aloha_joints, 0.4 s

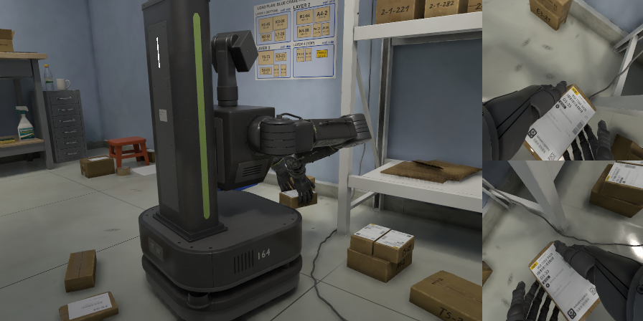R joints 90 7 -116 101 -128 57 25, 481 110 208, 34 77 -55, 26 -63 -73, 22, tips 58 74 72, 27 105 95, 5 112 101, -17 105 96, -37 89 83. L joints 85 55 -112 117 -124 42 -22, 486 120 210, 18 -83 -53, -40 -55 73, 13, tips 50 -79 71, 25 -101 97, 4 -108 102, -17 -102 97, -39 -93 81. Torso joints 55. Base. Camera -586 -918 673, 58 78 -22, 80 -60 -3
[1.484, 0.953, -1.959, 2.037, -2.164, 0.730, -0.389, 0.16, 0.050, -0.079, 0.071, 0.025, -0.101, 0.097, 0.004, -0.108, 0.102, -0.017, -0.102, 0.097, -0.039, -0.093, 0.081, 1.567, 0.131, -2.030, 1.767, -2.239, 0.987, 0.434, 0.27, 0.058, 0.074, 0.072, 0.027, 0.105, 0.095, 0.005, 0.112, 0.101, -0.017, 0.105, 0.096, -0.037, 0.089, 0.083, 0.055, 0.000, 0.000, 0.000]

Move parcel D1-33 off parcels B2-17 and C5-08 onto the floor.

[1.321, 0.832, -1.947, 1.714, -2.287, 0.617, -0.213, 0.13, 0.050, -0.079, 0.071, 0.024, -0.099, 0.098, 0.004, -0.104, 0.104, -0.017, -0.098, 0.100, -0.039, -0.095, 0.079, 1.382, -0.011, -2.065, 1.238, -2.064, 0.653, -0.120, 0.23, 0.058, 0.074, 0.072, 0.026, 0.102, 0.096, 0.005, 0.108, 0.103, -0.016, 0.102, 0.098, -0.037, 0.089, 0.083, 0.054, 0.000, 0.000, 0.000]
